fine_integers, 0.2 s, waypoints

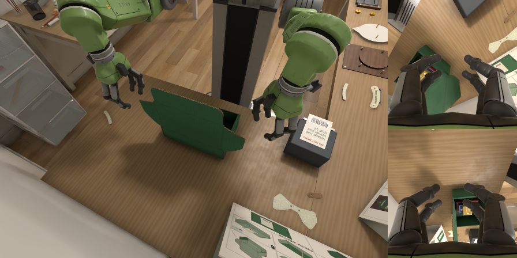R 532 -199 986, -1 10 -99, -99 13 2, 45, tips 18 -31 147, 18 30 146, -18 30 146, -18 -31 147. L 485 226 986, 1 -6 -100, 74 67 -3, 43, tips 18 30 147, 18 -29 146, -18 -30 146, -18 29 146. Base. Camera 830 180 1463, -46 -25 -85, -39 92 -6
53217,-19906,98569,-20321,23080,1239,4497,1836,-3096,14654,1842,3001,14614,-1842,2985,14608,-1842,-3086,14667,48506,22628,98588,12580,28376,-760,4297,1831,2984,14657,1842,-2913,14630,-1842,-2959,14639,-1842,2927,14632,0,0,0

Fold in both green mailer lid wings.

53212,-19918,98566,-20328,23086,1240,4527,1836,-3046,14733,1842,3032,14620,-1842,3019,14614,-1842,-3096,14590,50597,22884,98601,15798,26606,-987,4472,1831,2985,14666,1842,-3012,14641,-1842,-3083,14648,-1842,3027,14643,-8,0,0
